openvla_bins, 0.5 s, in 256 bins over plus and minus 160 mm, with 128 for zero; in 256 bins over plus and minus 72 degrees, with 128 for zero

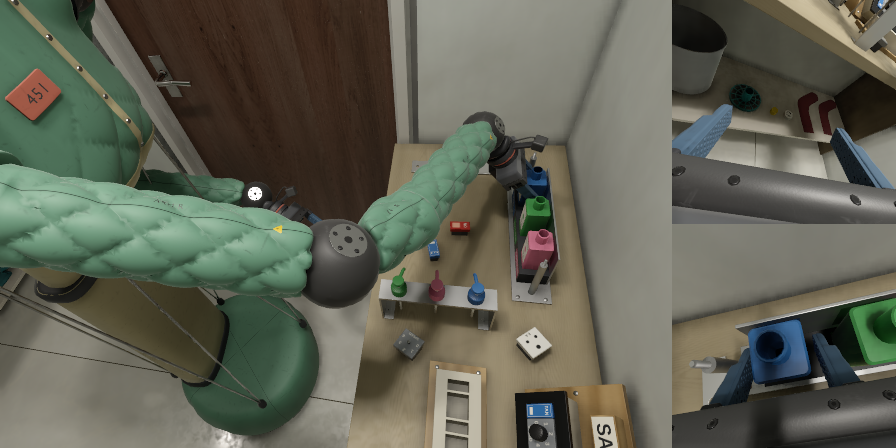R 456 -88 966, 73 49 48, -19 82 -55, 62. L -52 49 1147, 81 59 -4, -44 55 -71, 110. Base. Camera 1693, -17 -57 -80

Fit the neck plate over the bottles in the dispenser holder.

91 104 117 128 128 128 145 128 128 128 128 128 128 255 128 128 128
